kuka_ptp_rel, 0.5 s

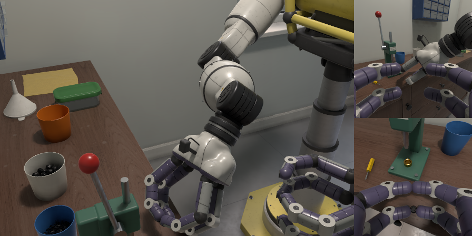R joints 61 -16 -61 61 11 -73 140, 918 279 826, 71 19 -68, 25 -97 0, 0, tips 29 -13 210, 29 9 210, -29 19 210, -29 -17 210. L joints 37 84 -60 116 -138 -16 -58, 726 421 949, 74 -67 -7, -67 -74 0, 50, tips 29 38 212, 29 -38 212, -29 -38 212, -29 37 212. Torso joints 566. Camera 1163 770 1468, -42 -74 -53, -87 49 0

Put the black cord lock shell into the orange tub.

R: PTP_REL {A1 3.68, A2 0.20, A3 1.35, A4 2.04, A5 3.17, A6 -3.65, A7 -1.42}
L: PTP_REL {A1 -0.03, A2 0.00, A3 0.01, A4 0.02, A5 0.05, A6 0.01, A7 -0.08}
L: GRIP(49.4)
